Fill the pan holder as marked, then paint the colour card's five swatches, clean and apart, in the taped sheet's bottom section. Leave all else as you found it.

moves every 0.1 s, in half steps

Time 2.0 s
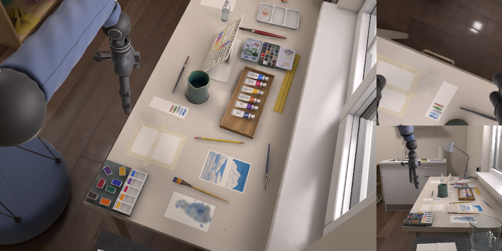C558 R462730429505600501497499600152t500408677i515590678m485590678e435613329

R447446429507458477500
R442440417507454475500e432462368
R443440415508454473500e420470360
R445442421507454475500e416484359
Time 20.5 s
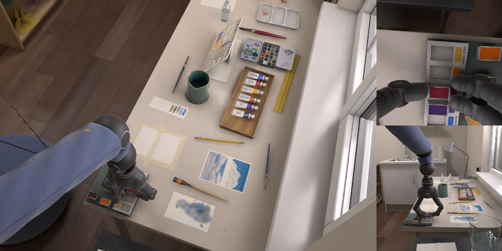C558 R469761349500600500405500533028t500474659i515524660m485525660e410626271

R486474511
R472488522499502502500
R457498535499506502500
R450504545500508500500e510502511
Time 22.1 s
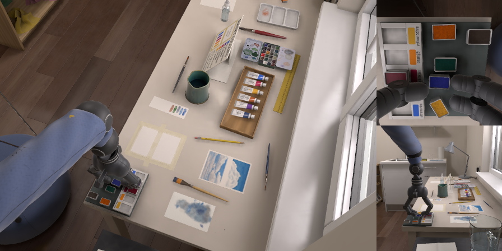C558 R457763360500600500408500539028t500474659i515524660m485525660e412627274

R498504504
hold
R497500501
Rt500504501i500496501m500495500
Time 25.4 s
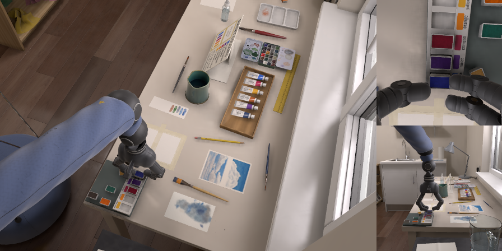C558 R475760366500600500406500534021t500477659i515522661m485520660e420626285

R497506501i500498499
R499504502t500501500i500499500
Rt500499500i500501500m500501500
Rt500497500i500502500m500503500
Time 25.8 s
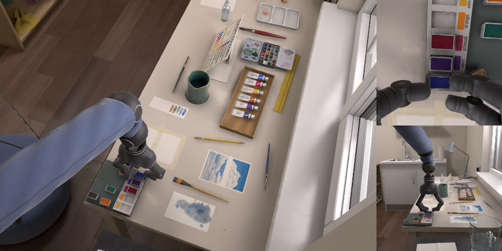C558 R475762366500600500406500534022t500477659i515522661m485520660e420627285

Rt500496500i500503500
Rt500498500m500504500
Rt500499500
hold
Ri500500499
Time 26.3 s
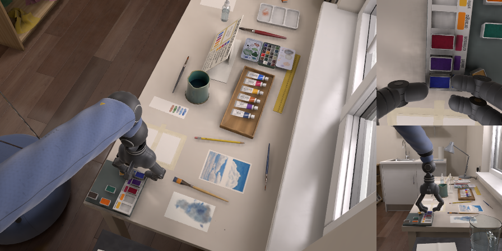C558 R475761366500600500406500534028t500474659i515525660m485524660e420627285

hold
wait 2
R497482501
R493470501500496500500t500505500i500496500m500496500
R479474503498484499500i500495500
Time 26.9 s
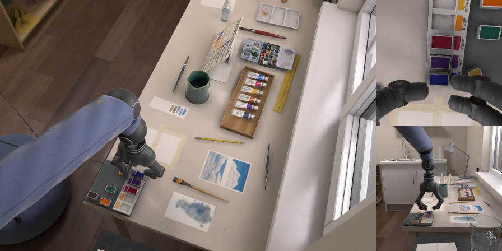C558 R474758366500600500405500532024t500476659i515523660m485523660e419625284

R463490507498468499500t500505500m500496500
R447502508500452500500t500500499i500499500m500499500e489488490
R437506508500444500500t500500499
R444504507500452500500t500499500i500499500
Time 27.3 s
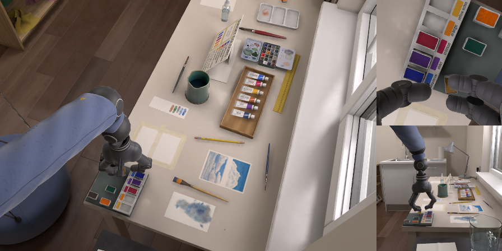C558 R463759367500600500400500497020t500478658i515521660m485520660e417622283

R463502504500466500500t500501500m500499500
R480500504i500498500
R494498504499494502500i500499500m500500501
Rt500501500m500499500
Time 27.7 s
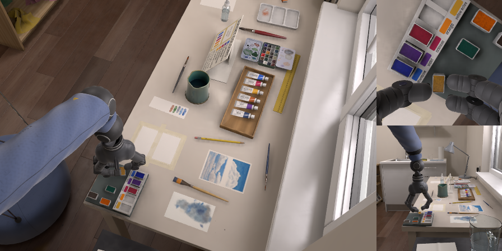C558 R459759368500600500401500485018t500479658i515519660m485520660e416621282

R499496502500500500500
R497498501t500501500i500499500
R497504501i500500501
R499512502
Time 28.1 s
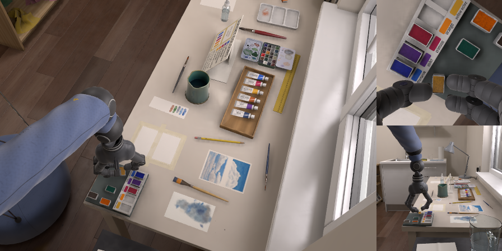C558 R459760368500600500401500486017t500480658i515519660m485519660e416622282

R501514503
R499514502
R499508502i500500499
R499504502
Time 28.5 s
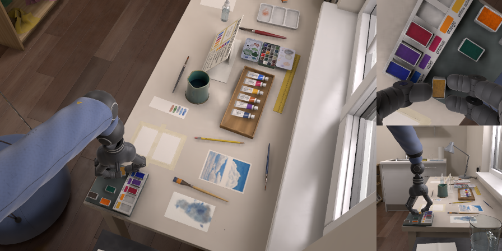C558 R459763368500600500401500486017t500480658i515519660m485519660e417624283

hold
hold
Rt500504500i500496500m500496500
hold
Rt500504500i500495500m500496500
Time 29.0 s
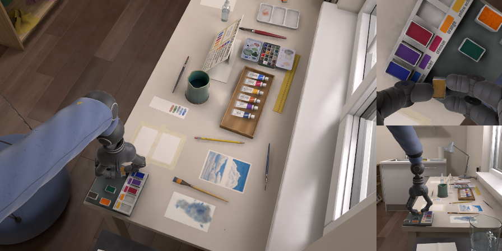C558 R459763368500600500401500486012t500482658i515517660m485517660e418624283

Rt500499500i500499500m500501500
Rt500501499i500499499m500499499
hold
Ri500498499m500498500
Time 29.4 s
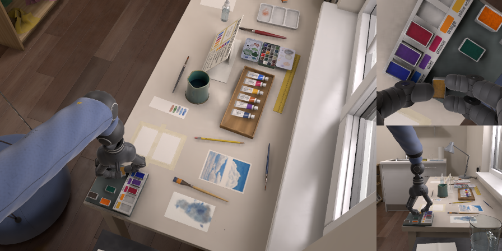C558 R459763368500600500401500486012t500482658i515516660m485517660e418624283

hold
hold
R497482501
R497468501500502500500t500502499m500499499e490482498
R500464496500512500500
